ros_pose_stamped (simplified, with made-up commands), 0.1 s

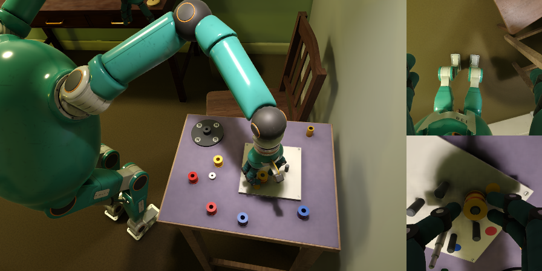R 230 -680 43, 1 2 -100, -83 55 0, 29, tips 0 -24 146, 12 22 147, -12 23 147. L 433 -77 208, 0 0 -100, 0 -100 0, 126, tips 0 75 145, 12 -74 147, -12 -74 147. Base. Camera -117 -849 768, 41 43 -80, 59 -79 -13
right_pose: {position: {x: 0.2301, y: -0.6802, z: 0.0434}, orientation: {x: -0.473, y: 0.881, z: 0.005, w: 0.008}}
right_gripper: {position: 0.0293}
right_thumb: {thumb_x: 0.0000, thumb_y: -0.0240, thumb_z: 0.1455}
right_index: {index_x: 0.0115, index_y: 0.0220, index_z: 0.1466}
right_middle: {middle_x: -0.0115, middle_y: 0.0228, middle_z: 0.1469}
left_pose: {position: {x: 0.4325, y: -0.0770, z: 0.2075}, orientation: {x: 1.000, y: 0.000, z: 0.000, w: 0.000}}
left_gripper: {position: 0.1261}
left_thumb: {thumb_x: 0.0000, thumb_y: 0.0751, thumb_z: 0.1454}
left_index: {index_x: 0.0115, index_y: -0.0741, index_z: 0.1465}
left_middle: {middle_x: -0.0115, middle_y: -0.0741, middle_z: 0.1465}
base: {forward: 0.0000, left: 0.0000, turn_left: 0.000}

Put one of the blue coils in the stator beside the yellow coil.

right_pose: {position: {x: 0.2296, y: -0.6835, z: 0.0602}, orientation: {x: -0.477, y: 0.879, z: 0.005, w: 0.008}}
right_gripper: {position: 0.0326}
right_thumb: {thumb_x: 0.0000, thumb_y: -0.0257, thumb_z: 0.1455}
right_index: {index_x: 0.0115, index_y: 0.0239, index_z: 0.1465}
right_middle: {middle_x: -0.0115, middle_y: 0.0252, middle_z: 0.1468}
left_pose: {position: {x: 0.4325, y: -0.0769, z: 0.2076}, orientation: {x: 1.000, y: 0.000, z: 0.000, w: 0.000}}
base: {forward: 0.0001, left: 0.0000, turn_left: 0.000}
